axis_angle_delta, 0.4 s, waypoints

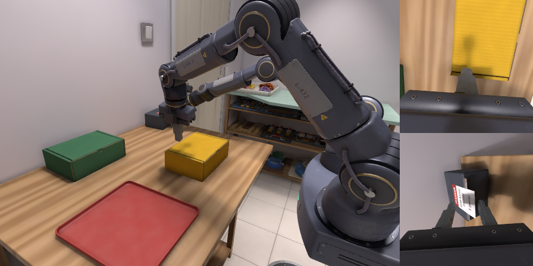R 843 -252 869, 82 8 -56, -56 -6 -83, 46. L 584 81 911, 6 -21 -98, -100 0 -6, 0. Base. Camera 190 683 1226, 43 -82 -38, -88 -48 4

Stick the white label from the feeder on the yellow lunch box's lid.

right position: 0.0 0.0 0.0; rotation: -0.13 -0.93 -0.33 0.1; gripper: 0.7
left position: 0.0 0.0 0.0; gripper: 0.0
base: 0.0 0.0 0.0
